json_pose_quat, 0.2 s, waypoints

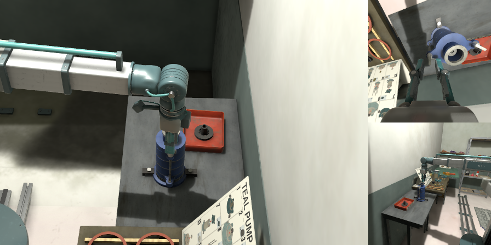R 758 -66 177, 0 0 -100, 23 97 0, 26. Base. Camera 745 -977 1252, 3 68 -73, 100 0 4
{"arm": {"position": [0.758, -0.066, 0.177], "rotation": [0.001, 0.116, 0.993, 0.000], "gripper": 0.026}, "base": [0.000, 0.000, 0.000]}

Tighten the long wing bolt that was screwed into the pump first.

{"arm": {"position": [0.758, -0.065, 0.174], "rotation": [0.001, 0.117, 0.993, 0.000]}}
